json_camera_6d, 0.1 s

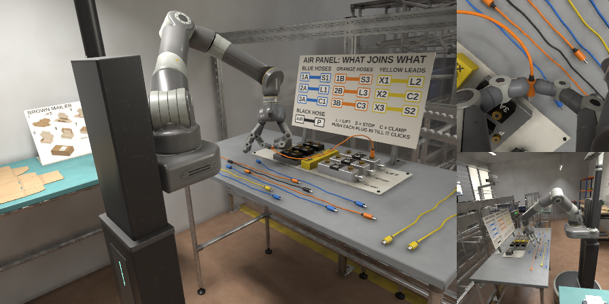R 175 -16 1318, 4 99 11, -98 1 21, 5, tips 0 -17 158, 30 102 173, 0 11 161, -30 101 173. Base. Camera 521, -8 -94 -32
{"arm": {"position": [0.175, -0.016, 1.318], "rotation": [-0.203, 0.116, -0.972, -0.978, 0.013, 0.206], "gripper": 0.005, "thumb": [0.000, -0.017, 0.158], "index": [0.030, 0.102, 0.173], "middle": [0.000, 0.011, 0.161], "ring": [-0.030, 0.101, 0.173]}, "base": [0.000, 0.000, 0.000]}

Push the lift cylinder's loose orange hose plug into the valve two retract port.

{"arm": {"position": [0.180, -0.018, 1.330], "rotation": [-0.434, 0.066, -0.899, -0.900, -0.076, 0.429], "gripper": 0.000, "thumb": [0.000, -0.001, 0.148], "index": [0.030, 0.100, 0.173], "middle": [0.000, -0.015, 0.142], "ring": [-0.030, 0.100, 0.174]}, "base": [0.000, 0.000, 0.000]}
